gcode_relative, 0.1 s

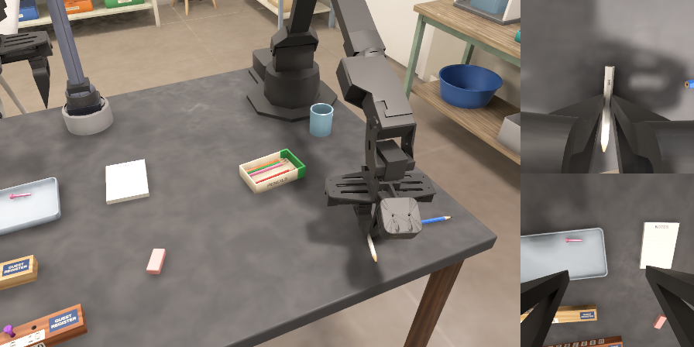R 235 -62 184, -3 4 -100, -3 100 4, 66. L 522 414 12, 1 0 -100, 30 95 1, 6. Camera 904 111 513, -74 24 -63, 32 95 -2

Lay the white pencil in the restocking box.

T2 G91 G1 X-2.5 Y0.2 Z0.2 A0.1 B0.7 C1.5 S0.0
